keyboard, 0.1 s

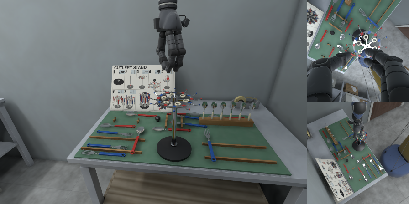R 48 138 575, 0 100 -9, 40 -8 -91, 35, tips 0 -30 176, 15 28 178, -15 28 178. Base. Camera 504, -2 44 90, 100 5 0

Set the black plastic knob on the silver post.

> a5 f7 w22 i1
